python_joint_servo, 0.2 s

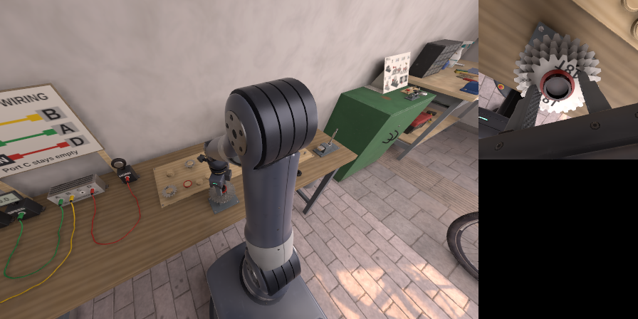R joints -1 20 110 0 50 -49, 394 8 107, 0 0 -100, 77 -64 0, 51. Torso joints 530. Base. Camera 12 117 688, 62 -31 -72, -45 -89 0
arm.servo_j([-0.023, 0.345, 1.923, -0.002, 0.871, -0.852])
arm.gripper.move(0.051)
torso.move(0.530)
base.move(0.000, 0.000, 0.000)

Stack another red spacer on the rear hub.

arm.servo_j([-0.023, 0.339, 1.924, -0.001, 0.878, -0.853])
arm.gripper.move(0.058)
